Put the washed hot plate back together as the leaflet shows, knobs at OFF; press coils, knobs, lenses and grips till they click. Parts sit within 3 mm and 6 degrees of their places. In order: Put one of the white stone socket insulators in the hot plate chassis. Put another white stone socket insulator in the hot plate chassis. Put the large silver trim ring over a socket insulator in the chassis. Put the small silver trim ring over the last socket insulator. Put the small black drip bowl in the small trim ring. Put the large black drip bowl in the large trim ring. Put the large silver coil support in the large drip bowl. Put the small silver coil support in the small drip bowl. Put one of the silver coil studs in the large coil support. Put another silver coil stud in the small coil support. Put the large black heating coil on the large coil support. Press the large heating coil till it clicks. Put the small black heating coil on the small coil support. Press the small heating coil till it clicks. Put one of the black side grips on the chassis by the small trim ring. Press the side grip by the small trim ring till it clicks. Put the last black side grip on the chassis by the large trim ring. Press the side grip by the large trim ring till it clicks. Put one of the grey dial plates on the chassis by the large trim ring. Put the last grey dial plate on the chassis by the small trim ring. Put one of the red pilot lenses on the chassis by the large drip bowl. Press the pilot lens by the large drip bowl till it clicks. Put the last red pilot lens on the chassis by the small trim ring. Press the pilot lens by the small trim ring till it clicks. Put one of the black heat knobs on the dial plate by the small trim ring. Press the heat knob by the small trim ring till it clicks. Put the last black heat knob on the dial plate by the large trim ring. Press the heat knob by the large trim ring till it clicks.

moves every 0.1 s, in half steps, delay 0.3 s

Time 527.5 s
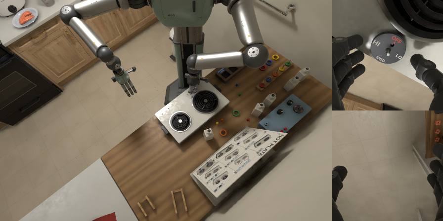C565 R399755405500600500552500414115t500433645i523566647m500566647r477566647e353658456 L502775409496600503463501407064t500541645i523460647m500460647r477460647e567669381

L578432475502454497500e589434526
L607470464502452497500e625474542
L621496460501452498500e632496555
L619506459501454498500e620506564
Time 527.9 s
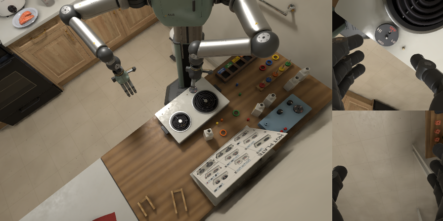C565 R399755405500600500552500414115t500433645i523566647m500566647r477566647e353658456 L508751406496600502481501402064t500541645i523460647m500460647r477460647e578650383

L622510458502452497500e611508572
L618510460502452497500e602508578
L615508461500454497500
L615508461500454497500
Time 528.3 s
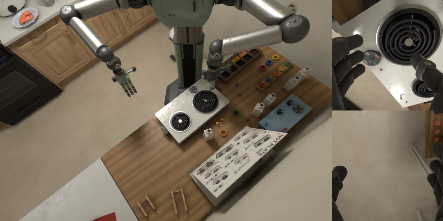C565 R400754405500600500552500414115t500433645i523566647m500566647r477566647e353658456 L533751397496600502517503401064t500541645i523460647m500460647r477460647e606650397

L618508460500454497500
L618508460500454497500
L617508462500452497500
L618510463500452497500
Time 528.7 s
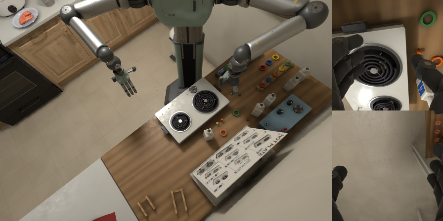C565 R399754405500600500552500414115t500433645i523566647m500566647r477566647e353658456 L555753388497600502546503412064t500541645i523460647m500460647r477460647e620652411

L617510468500454497500
L619508472500454497500
L618508476500454497500
L620510480500452497500
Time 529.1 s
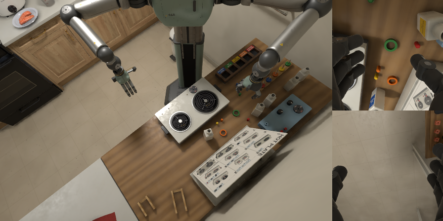C565 R400754405500600500552500414115t500433645i523566647m500566647r477566647e353658456 L584755378498600502577503437064t500541645i523460647m500460647r477460647e632656429

L620510483500452497500
L619510484500454497500
L619510484498454496500
L619510484498454496500
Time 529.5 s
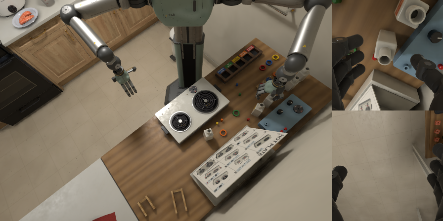C565 R400754405500600500552500414115t500433645i523566647m500566647r477566647e353658456 L610758373499600502595502468064t500541645i523460647m500460647r477460647e635658436

L621508486500452497500e493498477
L618512486500452497500e486496463
L602530486498454496500
L585552488498456496500
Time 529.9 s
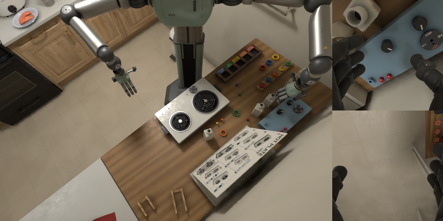C565 R400754405500600500552500414115t500433645i523566647m500566647r477566647e353658456 L637760369500600501600500502064t500541645i523460647m500460647r477460647e634659435

L549568496498472499500
L516570500498488499500
L500542503
L498514503
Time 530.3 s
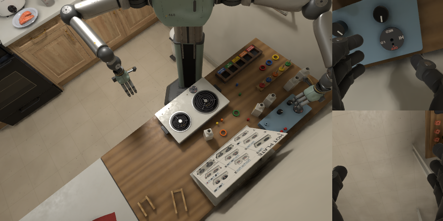C565 R400754405500600500552500414115t500433645i523566647m500566647r477566647e353658456 L656767366500600501595499532064t500541645i523460647m500460647r477460647e631661427

hold
hold
hold
hold
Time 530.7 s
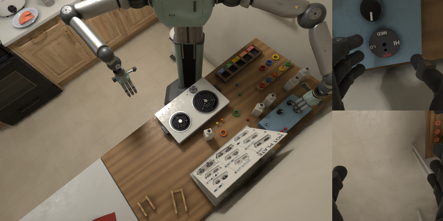C565 R400754405500600500552500414115t500433645i523566647m500566647r477566647e353658456 L659777365501600501593499537064t500541645i523460647m500460647r477460647e628665423

L497496500
hold
hold
hold
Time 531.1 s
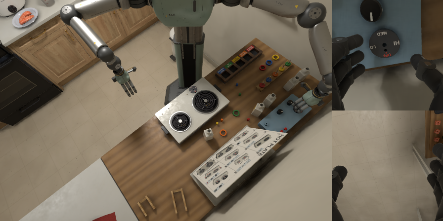C565 R400754405500600500552500414115t500433645i523566647m500566647r477566647e353658456 L659777365501600501593499537064t500541645i523460647m500460647r477460647e628665423

L496508502
L493518502
L493522502
L494522501498500499500
L494522501
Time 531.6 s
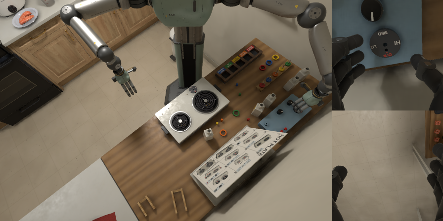C565 R400754405500600500552500414115t500433645i523566647m500566647r477566647e353658456 L658778365501600501593499537064t500541645i523460647m500460647r477460647e628666422

L494522501
L496520502
L498518503
L499510502
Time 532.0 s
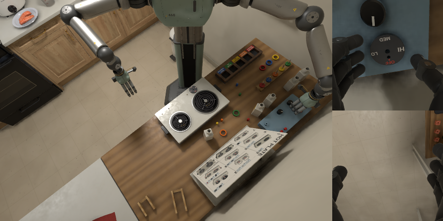C565 R400754405500600500552500414115t500433645i523566647m500566647r477566647e353658456 L657784365501600500593499537064t500541645i523460647m500460647r477460647e626669420

hold
hold
hold
Lt500498500i500502500m500502500r500502500
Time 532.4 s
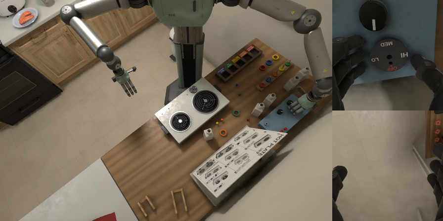C565 R400754405500600500552500414115t500433645i523566647m500566647r477566647e353658456 L657787365501600500593499537063t500541645i523460646m500460646r477461646e626671420

Lt500495500i500505500m500505500r500505500
hold
Lt500495500i500505500m500505500r500505500
Lt500495500i500505500m500505500r500505500
Lt500495500m500505500r500505500
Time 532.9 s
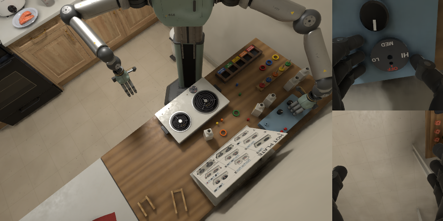C565 R400754405500600500552500414115t500433645i523566647m500566647r477566647e353658456 L656787365500600500593500537059t500539645i523462646m500462646r477463646e626671419

Lt500495500i500505501
Lt500500499m500500501r500505500
Li500505500r500505500
L502504507r500505500
